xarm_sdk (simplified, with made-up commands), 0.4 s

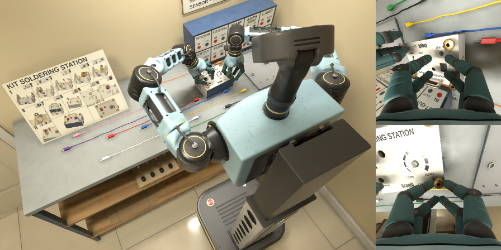R 469 -165 88, -8 0 -100, -5 -100 0, 14, tips 19 -14 130, 19 16 131, -19 8 131, -19 -6 131. L 519 -49 93, -5 -49 -87, 10 86 -50, 23, tips 19 19 131, 19 -20 131, -19 -19 131, -19 20 131. Base. Camera -211 353 963, 51 -20 -84, -43 -90 -5
right.set_servo_cartesian([469.5, -165.1, 88.2, 179.9, 4.6, -2.9])
right.set_gripper_position(104)
right.move_thumb(18.5, -14.1, 130.4)
right.move_index(18.6, 15.8, 130.7)
right.move_middle(-18.6, 7.7, 131.0)
right.move_ring(-18.6, -5.6, 131.2)
left.set_servo_cartesian([518.7, -49.2, 93.2, -150.2, 0.2, 173.4])
left.set_gripper_position(176)
left.move_thumb(18.6, 19.3, 131.1)
left.move_index(18.6, -20.0, 131.0)
left.move_middle(-18.6, -19.0, 130.7)
left.move_ring(-18.6, 19.7, 131.1)
base.move(0.0, 0.0, 0.0)

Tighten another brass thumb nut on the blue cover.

right.set_servo_cartesian([472.6, -173.8, 88.9, 180.0, 4.6, 23.1])
right.set_gripper_position(200)
right.move_thumb(18.5, -20.5, 130.4)
right.move_index(18.6, 20.9, 130.7)
right.move_middle(-18.6, 18.4, 131.1)
right.move_ring(-18.6, -18.6, 131.4)
left.set_servo_cartesian([517.8, -48.4, 80.2, -150.1, -0.1, 172.8])
left.set_gripper_position(314)
left.move_thumb(18.6, 38.1, 133.7)
left.move_index(18.6, -20.0, 131.1)
left.move_middle(-18.6, -19.2, 130.7)
left.move_ring(-18.6, 37.6, 134.1)
base.move(-0.1, 0.1, 0.0)
